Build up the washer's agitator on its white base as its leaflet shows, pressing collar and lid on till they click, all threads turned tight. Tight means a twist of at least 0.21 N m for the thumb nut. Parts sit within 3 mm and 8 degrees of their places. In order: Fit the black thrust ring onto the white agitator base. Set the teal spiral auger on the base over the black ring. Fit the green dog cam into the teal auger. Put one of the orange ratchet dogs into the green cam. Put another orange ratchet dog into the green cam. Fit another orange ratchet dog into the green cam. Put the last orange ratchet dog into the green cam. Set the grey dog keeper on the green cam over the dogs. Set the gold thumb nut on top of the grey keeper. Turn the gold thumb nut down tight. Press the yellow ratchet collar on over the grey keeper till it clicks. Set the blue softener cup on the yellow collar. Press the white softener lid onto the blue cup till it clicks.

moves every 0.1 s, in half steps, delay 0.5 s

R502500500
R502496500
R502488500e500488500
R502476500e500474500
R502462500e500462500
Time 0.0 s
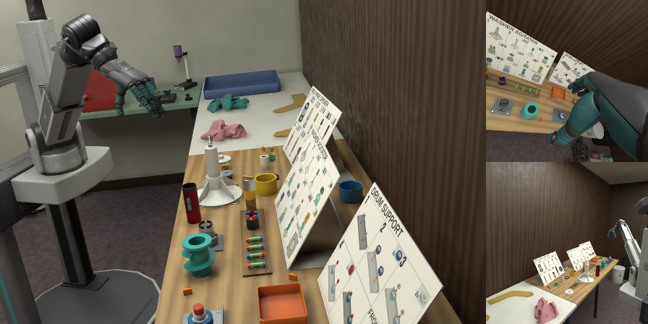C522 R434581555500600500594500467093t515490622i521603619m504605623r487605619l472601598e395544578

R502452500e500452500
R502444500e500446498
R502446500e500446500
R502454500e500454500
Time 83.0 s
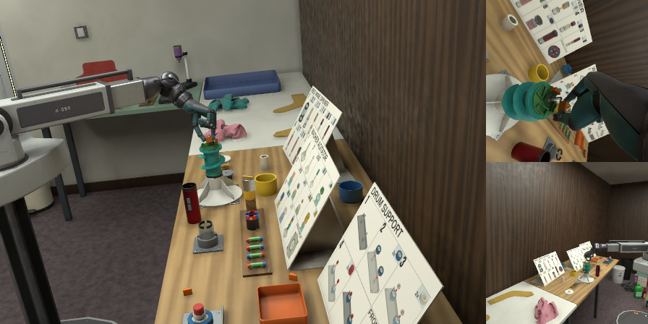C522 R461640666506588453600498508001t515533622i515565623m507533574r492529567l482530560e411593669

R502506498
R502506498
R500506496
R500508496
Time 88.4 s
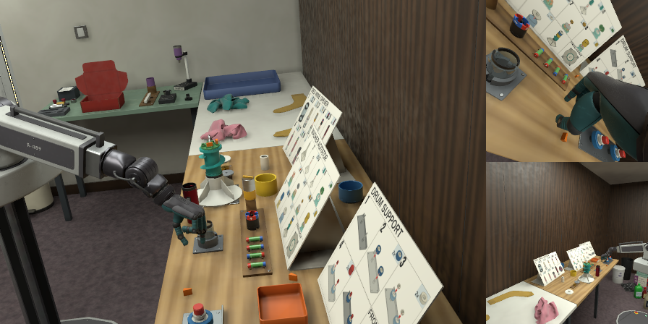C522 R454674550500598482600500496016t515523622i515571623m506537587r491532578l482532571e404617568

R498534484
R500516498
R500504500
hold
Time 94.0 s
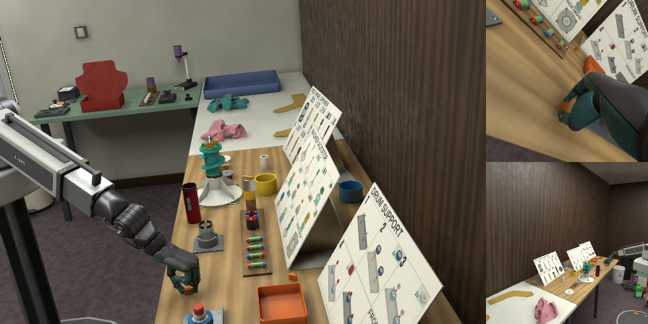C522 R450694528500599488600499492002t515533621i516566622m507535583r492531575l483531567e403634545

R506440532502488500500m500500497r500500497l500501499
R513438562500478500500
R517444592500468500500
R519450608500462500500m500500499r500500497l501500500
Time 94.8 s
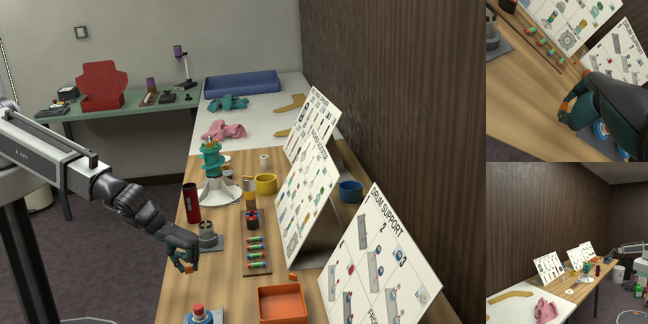C522 R451681537501599488600499503002t515533621i516566622m507533575r492529568l483531560e403624549

R519456616502458500500
R515456616502458500500
R511456616502458500500
R510456618504458500500
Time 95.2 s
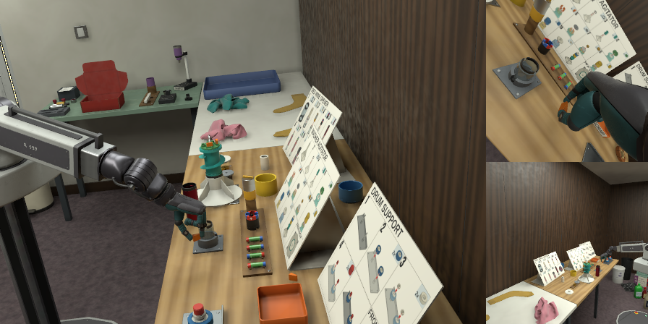C522 R455671561504599488595500532002t515533621i516566622m507533574r492529567l483531559e406616562

R507456616504458500500
R505456616502458500500
R501456616502458502500
R499456616502460502500
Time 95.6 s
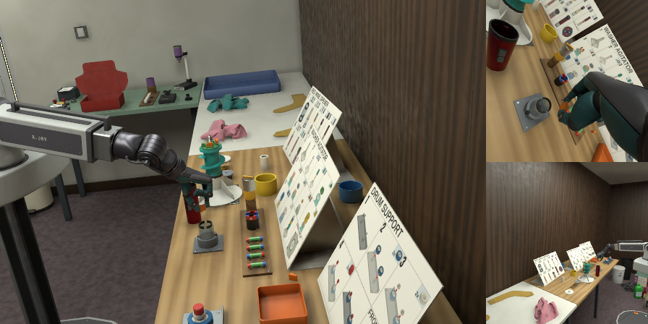C522 R459661586508599489581500559002t515533621i516566622m507533574r492529567l483531559e411608576

R495456616502460500500
R493456616502458500500
R491456614504458500500
R491456616504458500500
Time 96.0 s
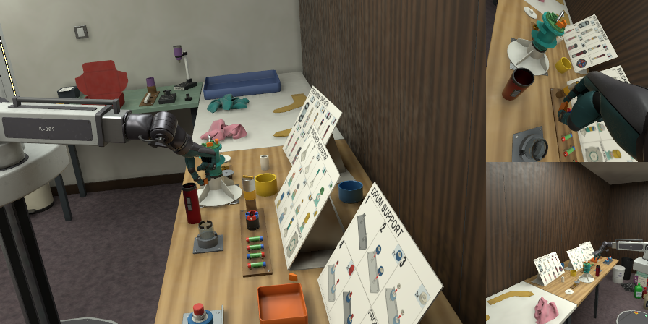C522 R460652611511599492559500580002t515533621i516566622m507533574r492529567l483531559e416600591

R489454616502458500500
R489458612502460502500
R491466602502464502500
R493480588502468500500
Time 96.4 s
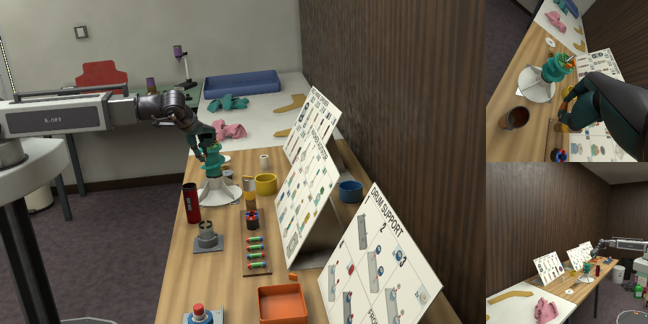C522 R459642636512599495533500594002t515533621i516566622m507533574r492529567l483531559e421592607

R497504556502478500500
R500524524
R502522504
hold
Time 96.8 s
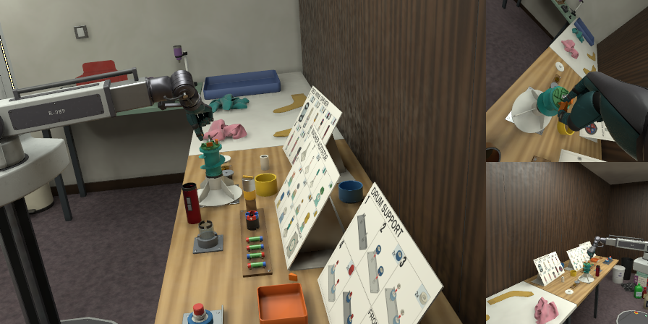C522 R456633660513599499505500600002t515533621i516566622m507533574r492529567l483531559e427585625

hold
hold
hold
hold
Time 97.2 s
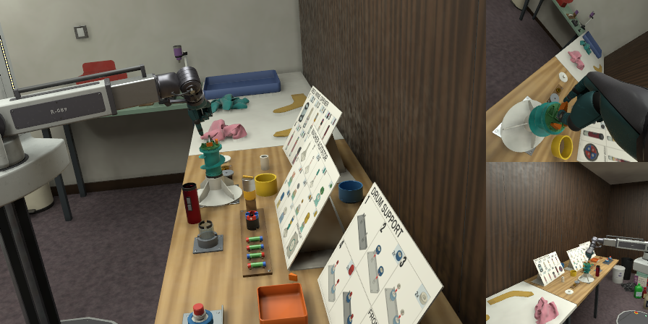C522 R455635671513599501492500600002t515533621i516566622m507533574r492529567l483531559e431585636

R500500496
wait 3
R502502498
R502506498502498500500
R502508498
R502510496502500500500
R500510496
R500510496502500500500
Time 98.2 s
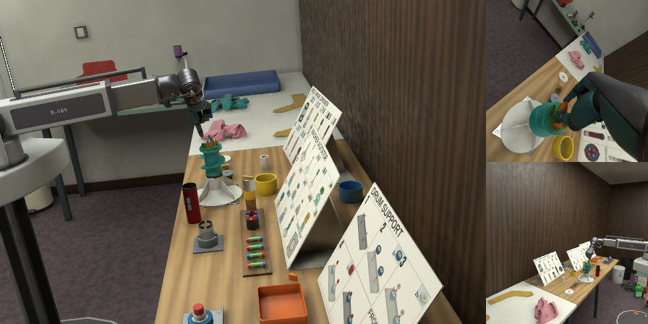C522 R455636671512599502492499600002t515533621i516566622m507533574r492529567l483531559e431586635

R502510498504500500500
R502510498
R502510498
R500510498502500500500
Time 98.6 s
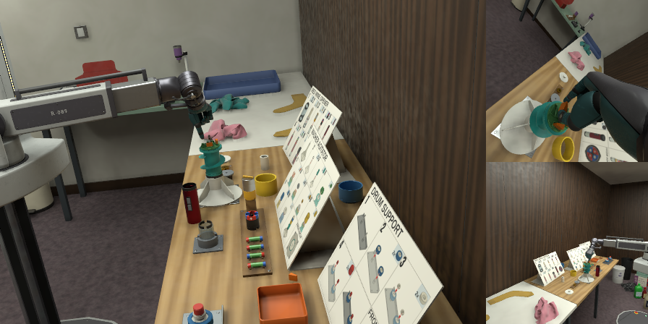C522 R455638671512599503491498600002t515533621i516566622m507533574r492529567l483531559e431588635

R500510498
R500510496
R502508496
R502508498
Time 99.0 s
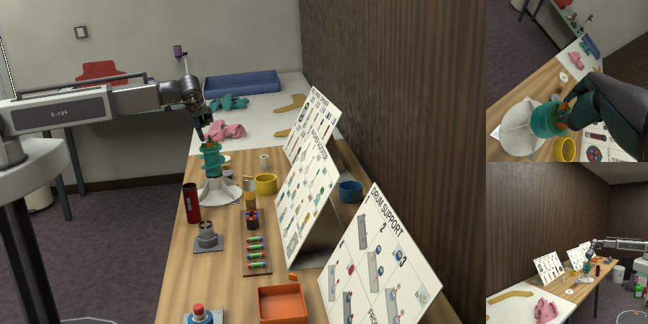C522 R455640671513599505491497600002t515533621i516566622m507533574r492529567l483531559e431590634

R502506498
R500506498
R500506498
R500508498
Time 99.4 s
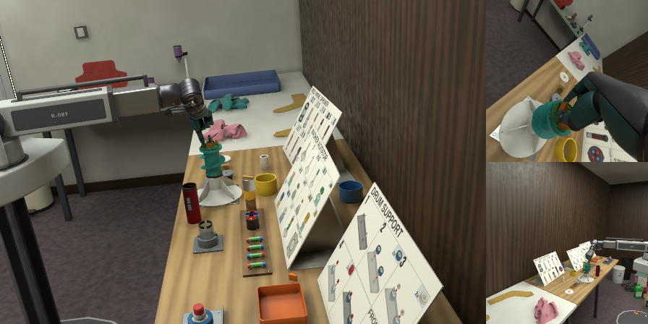C522 R455642671513599505491496600002t515533621i516566622m507533574r492529567l483531559e431592634

R502508498
R502506498
R502506498
hold
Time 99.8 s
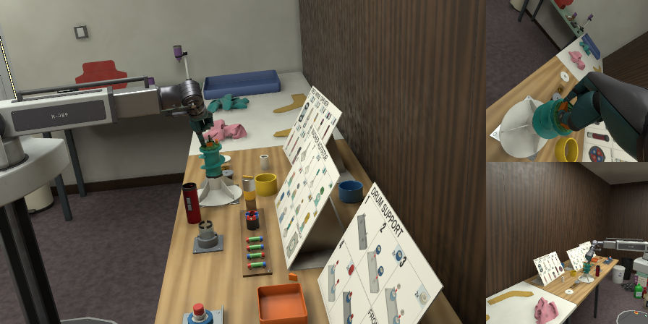C522 R455644671513599505491496600002t515533621i516566622m507533574r492529567l483531559e431593634

R502500498
hold
hold
hold
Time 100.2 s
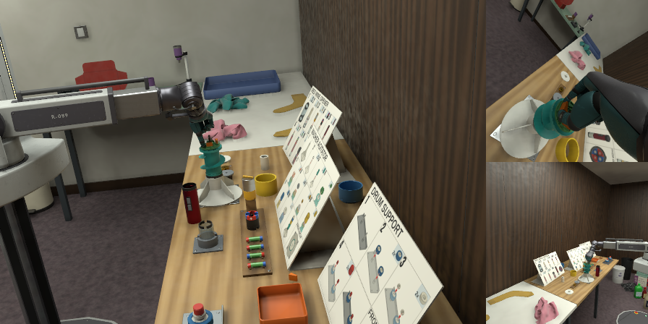C522 R455645671513599505491496600001t515533621i516566622m507533574r492529567l483531559e431594634

hold
hold
Rt500502500i500497500r500500499
Rt500501500i500499500r500500499l500500501
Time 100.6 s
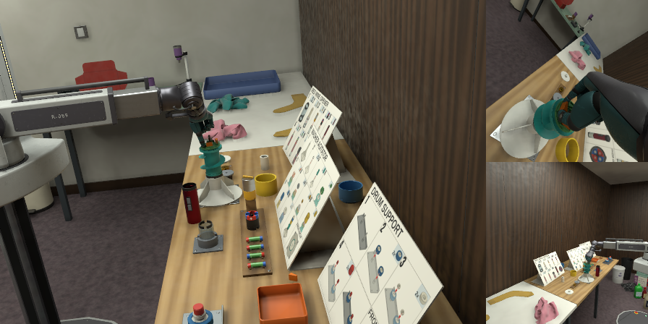C522 R455645671513599505491496600001t515533621i516566622m507533574r492529567l483531559e431594634

Rt500499500i500501500r499500500l499500500
Rr499500500l501500500
Rt500499500i500501500r500500499l501500500
Rt500499500i500501500r501500500l501500500
R502492496i500501500
R502476496t500499500
R500454498t500497500i500503500m500500502r499500502l500500502
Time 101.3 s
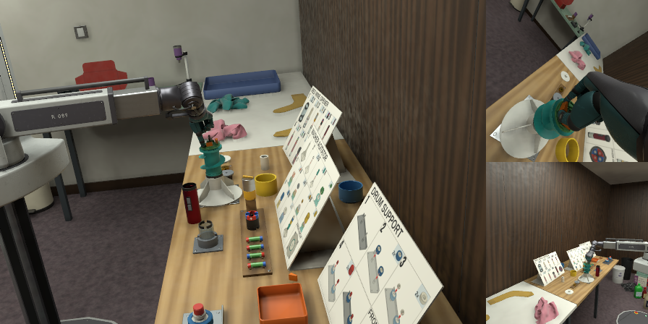C522 R455645671513599505491496600002t515533622i516566623m507533574r492529567l482531559e431594634

R500432498t500493500i500504500m500502504r499500503l499501504
R506432484500506502500i499504500m500502506l499501505
R521464450500524502500m500502506r500501503l500501505
R535502420500538502500t500498500i499500500r500501503l500501504
